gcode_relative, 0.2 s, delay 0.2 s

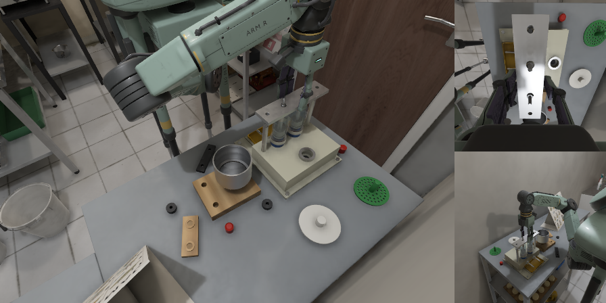R 527 114 210, 0 0 -100, 100 6 0, 49. Base. Camera 868 -249 609, -56 27 -78, 50 86 -6

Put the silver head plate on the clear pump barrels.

G91 G1 X-0.1 Y0.0 Z-5.1 A0.0 B0.0 C0.0 S39.7
